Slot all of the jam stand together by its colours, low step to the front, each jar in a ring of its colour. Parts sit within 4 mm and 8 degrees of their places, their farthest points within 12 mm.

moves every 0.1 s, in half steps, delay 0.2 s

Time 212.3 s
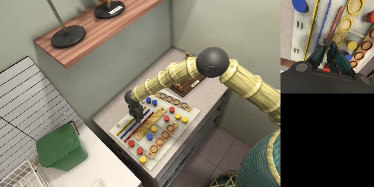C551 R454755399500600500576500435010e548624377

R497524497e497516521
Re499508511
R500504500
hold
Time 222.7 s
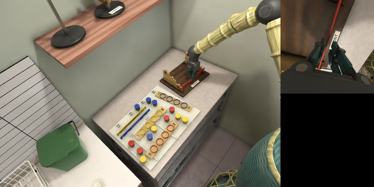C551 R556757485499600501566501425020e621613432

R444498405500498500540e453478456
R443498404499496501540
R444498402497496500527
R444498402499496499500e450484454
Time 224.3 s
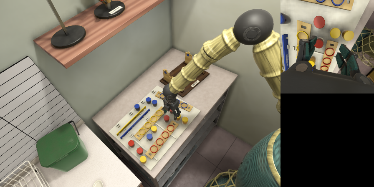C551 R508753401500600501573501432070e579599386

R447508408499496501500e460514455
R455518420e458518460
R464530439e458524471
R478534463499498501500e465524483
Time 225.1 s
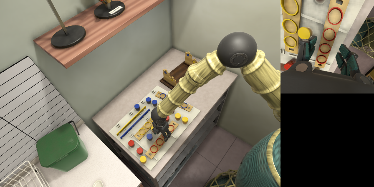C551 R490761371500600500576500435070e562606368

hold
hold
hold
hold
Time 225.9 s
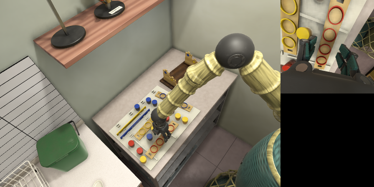C551 R490762371500600500576500435070e561607368

R499548501
R499542499
R499530499
R501514499
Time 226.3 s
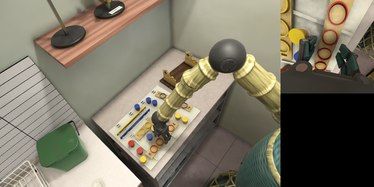C551 R490771372500600500576500435070e557611369

hold
hold
R500500500500500500478
hold
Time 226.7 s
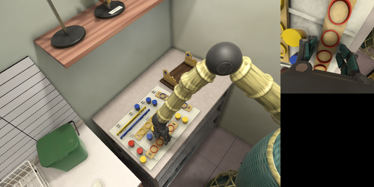C551 R491774371500600500576500435070e554614368

hold
hold
R500496500
R500482500500500500494
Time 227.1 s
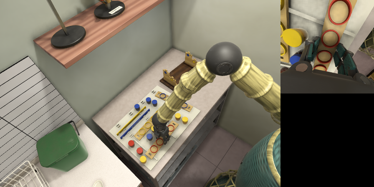C551 R490774371500600500576500435053e554614368

R501462501e524478508
R509438513
R518420532500502500500
R530426557
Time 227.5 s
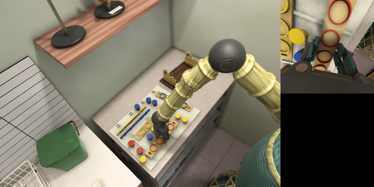C551 R491768372500600500576500435053e557611369

R541444576500504500500e565466552
R546464587e561478561
R549476593499504499500e555484558
R550484592
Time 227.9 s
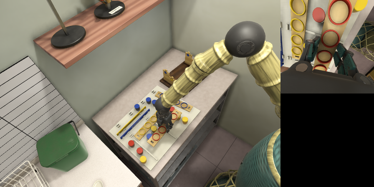C551 R498754385499600500574501433053e570602376

R549490593500504500500
R549492596
R552494596500504500500e548500556
R550494595e549502558
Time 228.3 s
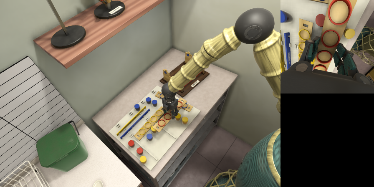C551 R509751406499600499572500431053e582599389

R550494595e547504552
R550494595501504499500e546506548
R549496593e547508546
R550496595501504501500e547508546
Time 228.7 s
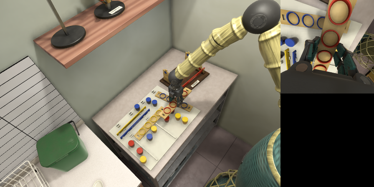C551 R520750428499600499571500430053e593600402

R550494595e549510545
R550492595500504500500e549512545
R552494593501504499500e547516544
R549494593501504499500e546516542
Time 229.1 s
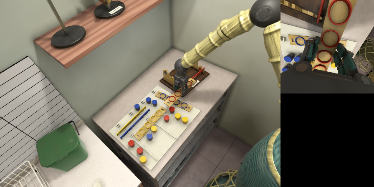C551 R531748449498600498569500428053e604602413

R549496593e546520542
R550496595500504500500
R549498593
R548502592501504501500e538526539
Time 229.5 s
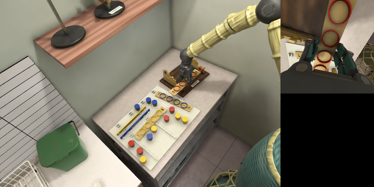C551 R542747470498600498567500426053e615606423

R545508586e535530539
R538520568501502499500e521530535
R526532547
R512532522
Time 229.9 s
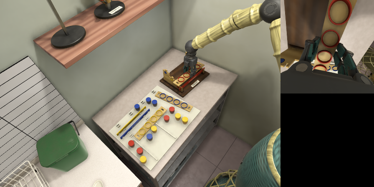C551 R552749490498600498565500424053e624612432

R501524504
R499512499
R500504497
hold
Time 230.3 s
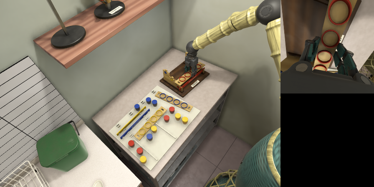C551 R554755494498600499565500424053e624617437

hold
hold
R499498499
hold
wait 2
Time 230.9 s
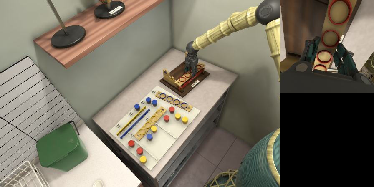C551 R555756494498600499565500424053e624617437

R500504500
R503508500
R503510500
R500508500
R497504497
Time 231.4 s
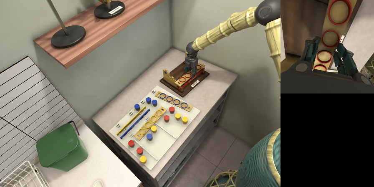C551 R555757494498600499565500424053e623618437

R496504496
R497508497
R500510497
R501508499499500501500
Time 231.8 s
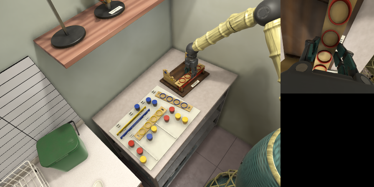C551 R554758494498600499565500424053e622618437

hold
hold
hold
hold
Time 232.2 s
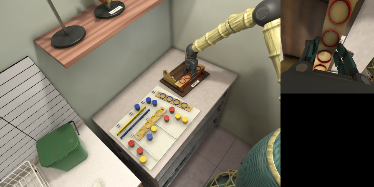C551 R555760494499600499565500424053e621619438

R499502499500502500500
R499504499501500499500
R499506499501500499500
R500510500
R501512499
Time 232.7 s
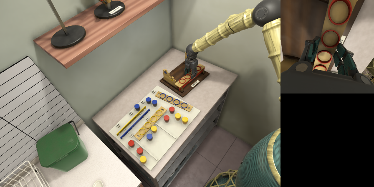C551 R555760494499600500565501424053e620619437

R500514500
R500512500
R500508500
R500502500
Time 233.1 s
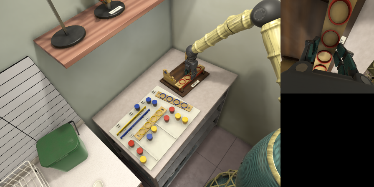C551 R555762494500600500565501424053e619620438

R500500500
hold
hold
R499500499500500500515
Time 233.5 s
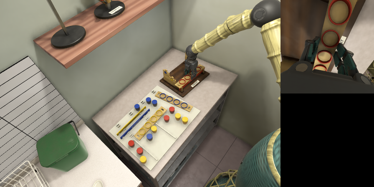C551 R555762494499600500565501424053e619620438

hold
hold
hold
R500490500e510498499
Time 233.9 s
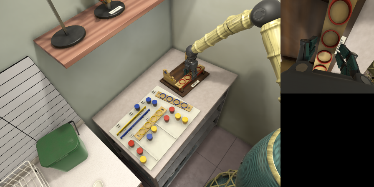C551 R554762494500600500565501424068e619620438

R500472500e516488494
R489448491e511474482
R471426477e502462469
R448428461e485464462
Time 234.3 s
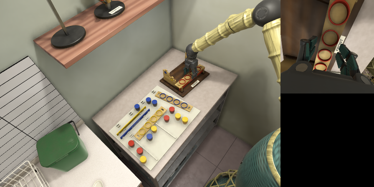C551 R554758494499600500565501424068e621619437

R425448447500498500500e464472463
R413470439500496500460e447484465
R411486437499498499460e439492469
R410496436500498500460e438498473
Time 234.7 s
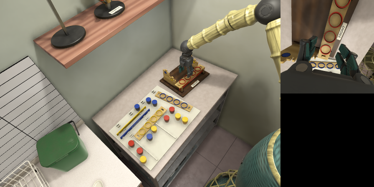C551 R541745485499600501566501425068e617611429

R407500436500498500469e435502473
R409504434500498500500e435506473
R409506434
R409506434499498501500
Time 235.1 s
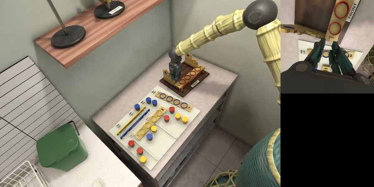C551 R522744470500600500567500426022e603610423

R409506434499498501500
R410504436e439516471
R410506436501498501500e442520472
R410506436501496501500
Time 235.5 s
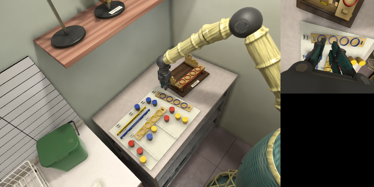C551 R502745456500600500568500427022e588612415

R409506434
R409506434499498501500
R410506436499498501500e441528470
R411506437e443532470
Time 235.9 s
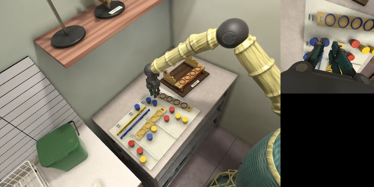C551 R481747441500600500570500428022e574617407

R408506437500498500500e442534463
R409508434e440540463
R409510434500498503500
R411520437500496503500
